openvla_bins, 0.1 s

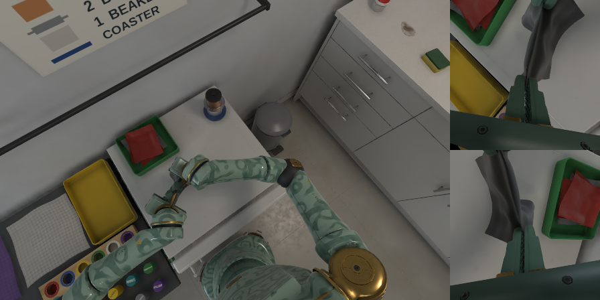R -146 81 798, -40 11 91, -79 -56 -27, 2. L -193 167 769, -26 -9 96, 79 55 27, 4. Base. Camera 1795, 0 -31 -95

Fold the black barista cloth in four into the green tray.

127 128 128 131 129 137 0 125 126 129 131 127 138 0 128 128 128
